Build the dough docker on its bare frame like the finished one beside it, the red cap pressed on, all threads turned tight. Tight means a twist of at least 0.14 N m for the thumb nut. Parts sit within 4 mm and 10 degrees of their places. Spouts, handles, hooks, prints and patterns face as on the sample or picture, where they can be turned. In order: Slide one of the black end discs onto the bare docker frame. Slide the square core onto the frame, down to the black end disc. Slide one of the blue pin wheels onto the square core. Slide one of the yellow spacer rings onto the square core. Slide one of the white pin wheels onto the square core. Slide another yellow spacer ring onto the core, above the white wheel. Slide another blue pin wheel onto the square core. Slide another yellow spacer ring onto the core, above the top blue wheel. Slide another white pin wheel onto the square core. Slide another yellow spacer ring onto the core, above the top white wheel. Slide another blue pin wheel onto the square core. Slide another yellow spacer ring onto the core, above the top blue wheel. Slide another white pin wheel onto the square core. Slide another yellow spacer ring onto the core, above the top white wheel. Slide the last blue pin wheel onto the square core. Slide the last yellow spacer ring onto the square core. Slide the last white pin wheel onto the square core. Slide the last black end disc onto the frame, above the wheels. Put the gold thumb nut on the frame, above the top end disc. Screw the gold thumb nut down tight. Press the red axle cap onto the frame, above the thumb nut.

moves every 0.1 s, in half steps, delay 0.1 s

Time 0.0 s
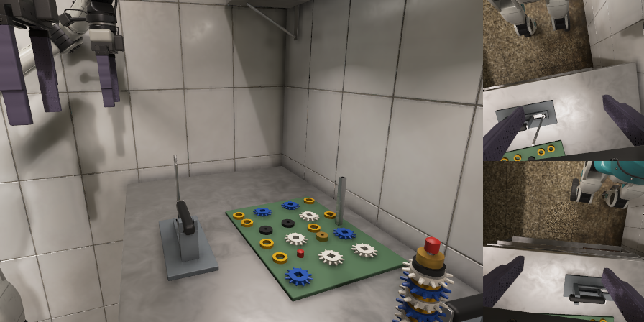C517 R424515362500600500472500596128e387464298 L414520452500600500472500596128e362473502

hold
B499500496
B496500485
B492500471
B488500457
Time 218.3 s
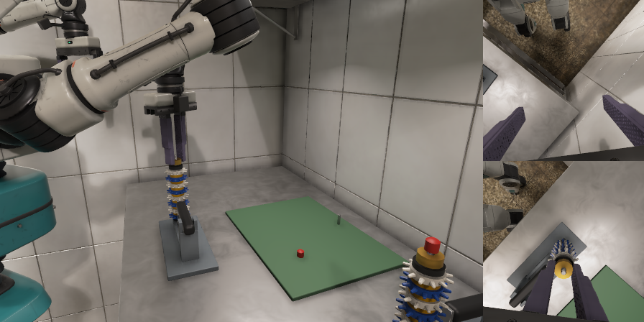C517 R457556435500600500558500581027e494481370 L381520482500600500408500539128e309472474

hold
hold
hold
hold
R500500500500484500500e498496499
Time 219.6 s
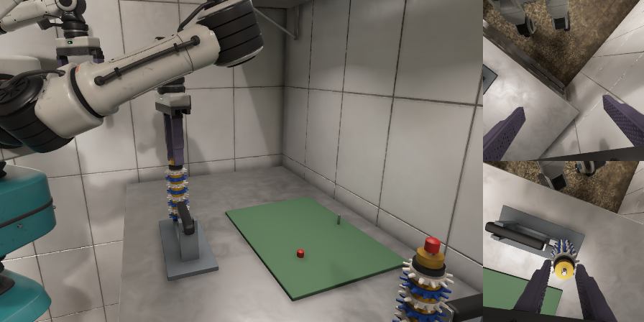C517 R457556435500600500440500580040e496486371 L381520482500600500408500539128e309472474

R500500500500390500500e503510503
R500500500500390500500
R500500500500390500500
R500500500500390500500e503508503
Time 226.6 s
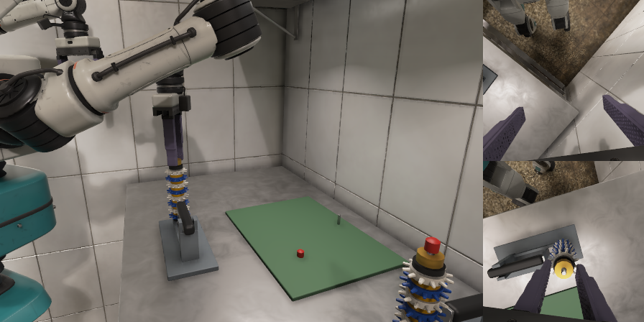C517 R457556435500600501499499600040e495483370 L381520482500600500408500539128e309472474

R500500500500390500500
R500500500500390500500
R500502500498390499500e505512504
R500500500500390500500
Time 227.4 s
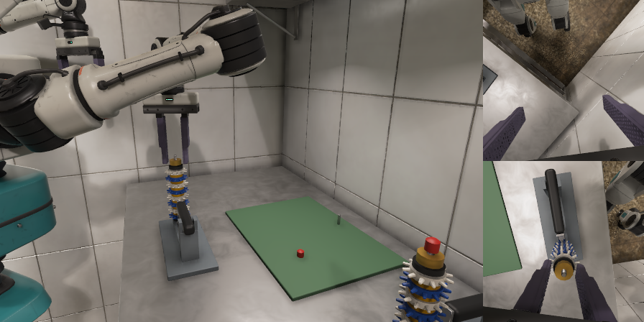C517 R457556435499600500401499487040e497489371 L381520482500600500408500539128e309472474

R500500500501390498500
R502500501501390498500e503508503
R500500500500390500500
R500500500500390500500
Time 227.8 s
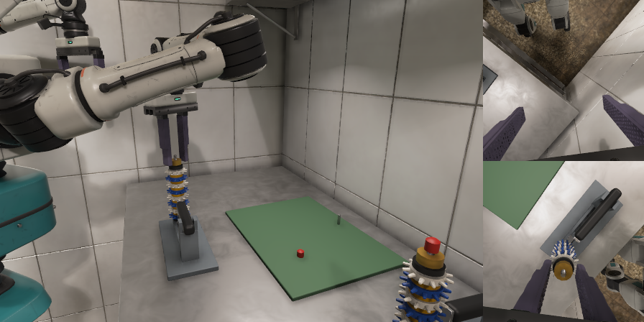C517 R457556435500600500444500417040e498491372 L381520482500600500408500539128e309472474

R500500500500390500500e501508503
R500500500500390500500
R500500500500390500500
R500500500500390500500e502506501
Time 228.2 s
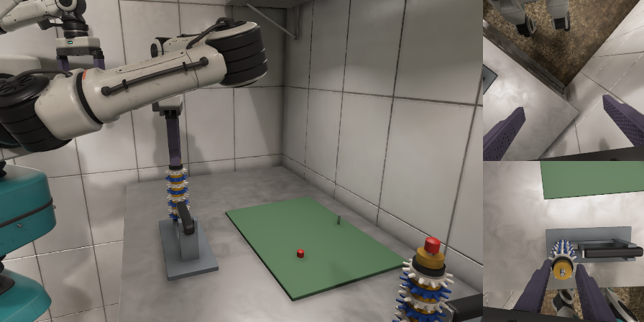C517 R457556435500600500525500403040e498493373 L381520482500600500408500539128e309472474

R500500500500390500500
R500500500500390500500
R500502500500390500500e502508501
R500500500500390500500
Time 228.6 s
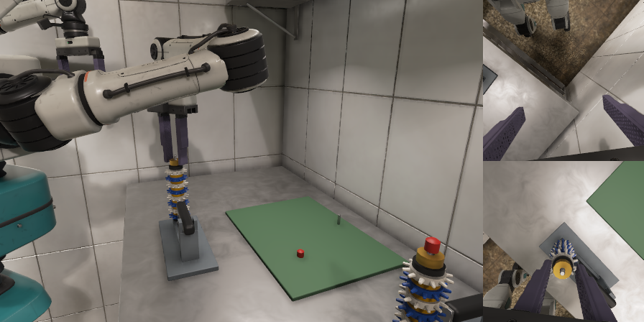C517 R457556435500600500589500454040e499495373 L381520482500600500408500539128e309472474

R500500500500392500500
R500500500500428500500
R500500500500472500500e501498498
hold
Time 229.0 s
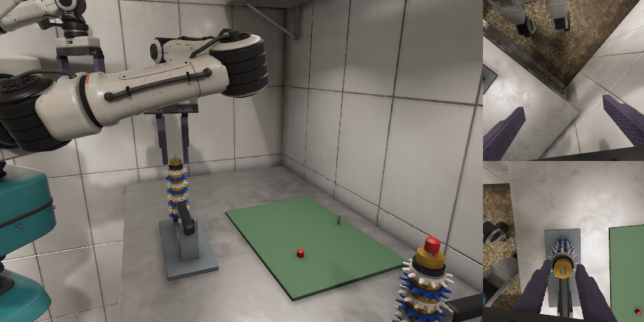C517 R457556435500600500599500516040e499497374 L381520482500600500408500539128e309472474

hold
R500500500500502500483
hold
hold
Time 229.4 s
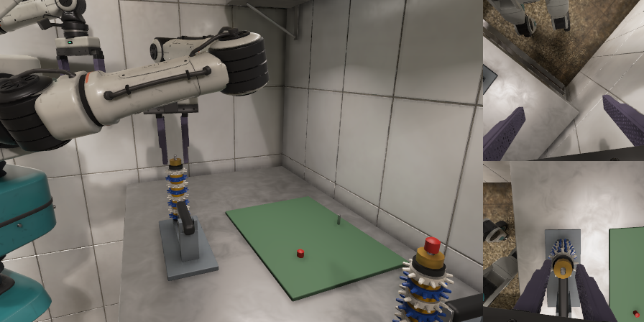C517 R457556435500600500599500517040e499497374 L381520482500600500408500539128e309472474

hold
hold
hold
R500500500500502500500
R500500500500534500500
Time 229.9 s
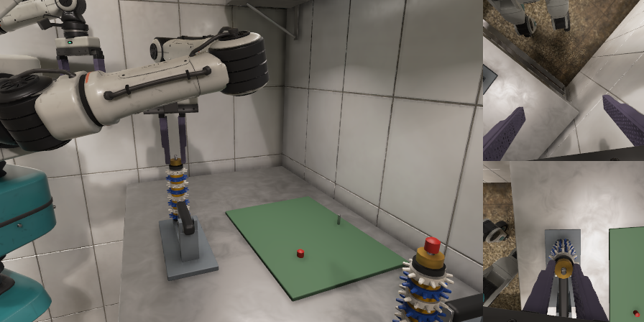C517 R457556435500600500599500517027e499497374 L381520482500600500408500539128e309472474

R500500500500576500500
R500502500500598500500e499492497
R500502500500602500500
R500502500500602500500e500492496
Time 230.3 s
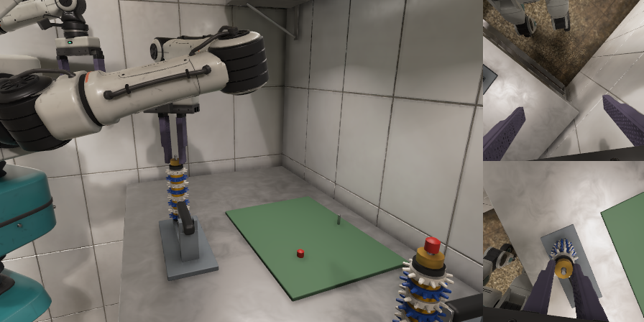C517 R457556435500600500595500469027e499496374 L381520482500600500408500539128e309472474

R502500501500602500500
R502500501500604500500e497488497
R501502498500604500500
R501502498501602498500
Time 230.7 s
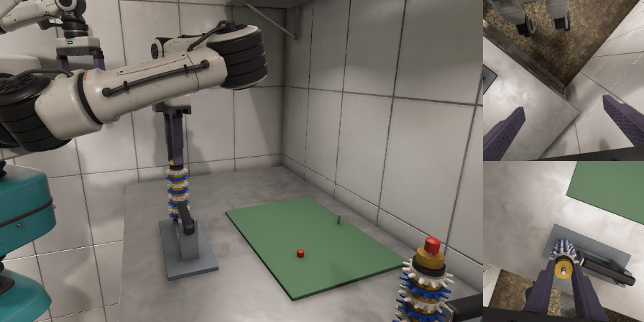C517 R457556435500600499545500411027e498494373 L381520482500600500408500539128e309472474

R501502498500602500500e498490495
R501500496500602500500
R501500496500602500500
R501502496498602499500
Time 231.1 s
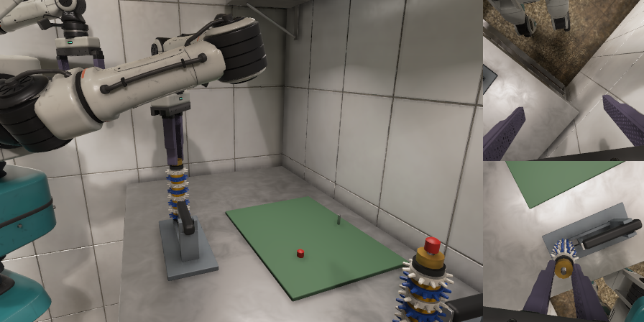C517 R457556436500600500469500405027e498492372 L381520482500600500408500539128e309472474

R501502496498602499500e496486499
R501502496498602499500
R501502496500604500500
R501502496500604500500e497490497
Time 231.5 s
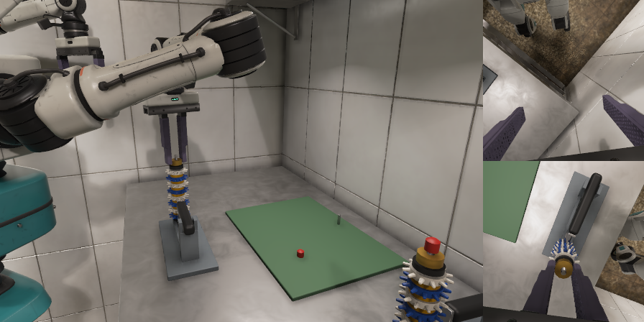C517 R457556436500600500411500454027e497490372 L381520482500600500408500539128e309472474

R501502496498602499500
R500502496497602501500
R500502496499602502500e495488496
R500500496499602502500
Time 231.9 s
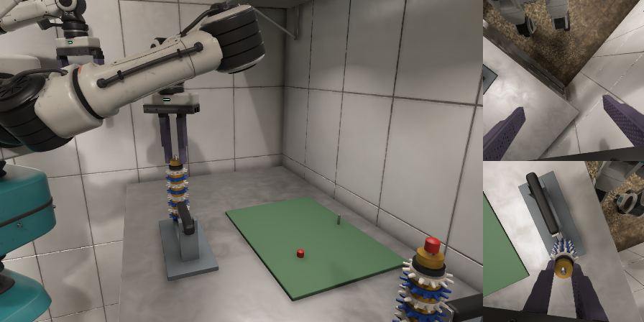C517 R457556436500600501405500531027e497488372 L381520482500600500408500539128e309472474

R500500496500602500500
R500500496500602500500
R501500496499602502500e494486498
R501500498499602502500
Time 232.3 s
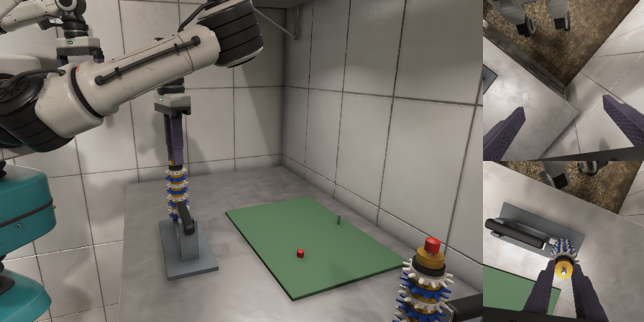C517 R457556436500600501454500589027e496486371 L381520482500600500408500539128e309472474

R499500497500602500500
R499500497500602500500e493486497
R501500498500600500500
R500500500500568500500
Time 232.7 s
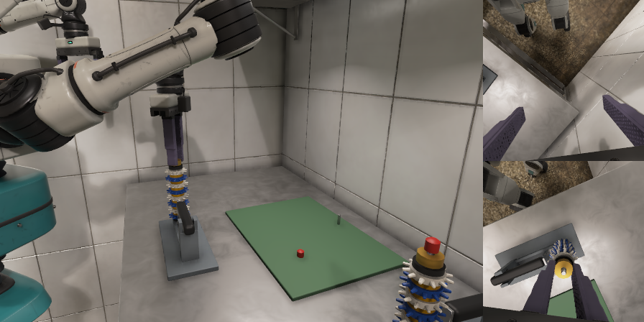C517 R457556435500600500531500595027e495482370 L381520482500600500408500539128e309472474

R500500500500526500500
hold
hold
R500500500500500500513
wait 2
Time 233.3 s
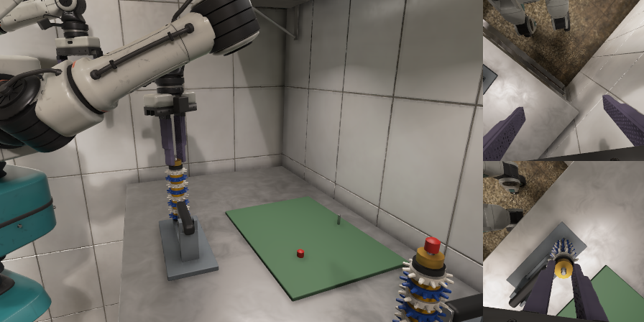C517 R457556435500600500558500582027e494481370 L381520482500600500408500539128e309472474

hold
hold
hold
R500500500500484500500
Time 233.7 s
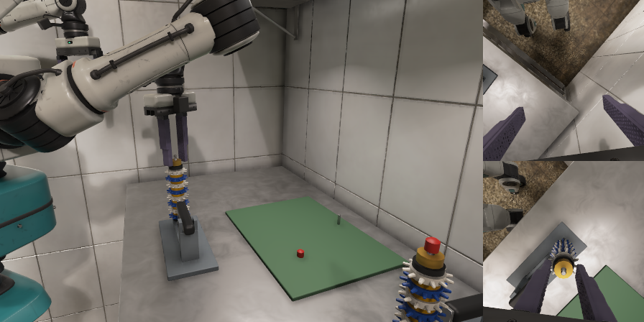C517 R457556435500600500558500582040e494481370 L381520482500600500408500539128e309472474

R500500500500444500500e502504501
R500500500500410500500
R500500500500398500500
R500500500500398500500e506512502
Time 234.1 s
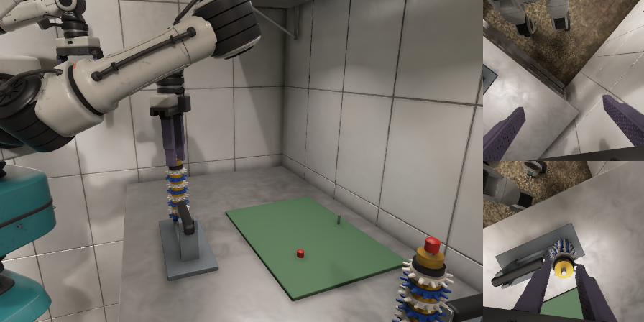C517 R457556435500600500513500599040e495483371 L381520482500600500408500539128e309472474

R500500500500398500500
R500500500500398500500
R500500500500398500500e503512503
R500500500500398500500
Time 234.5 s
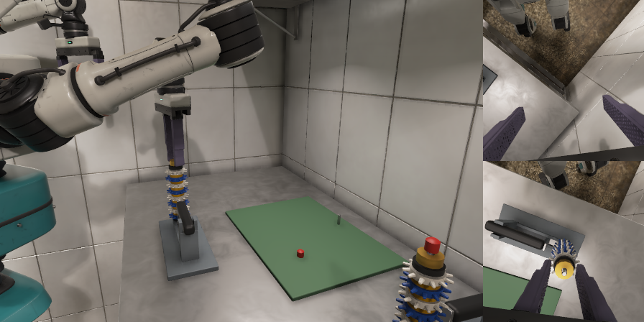C517 R457556435500600500439500579040e496486371 L381520482500600500408500539128e309472474

R500500500500398500500e501508503
R500500500500398500500
R500500500500398500500
R500500500500398500500e503508503
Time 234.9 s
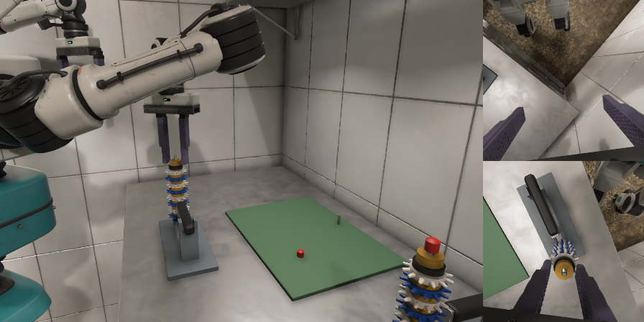C517 R457556435499600500401499513040e497488371 L381520482500600500408500539128e309472474

R500500500501398498500
R500500500501398498500
R501502498500398500500e501508503
R500500500500396500500
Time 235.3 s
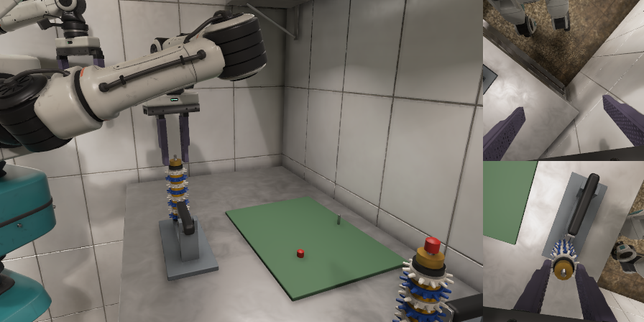C517 R457556435500600500420500440040e498491372 L381520482500600500408500539128e309472474

R500500500500396500500
R500500500500398500500e501506503
R502500501500398500500
R500500500500414500500
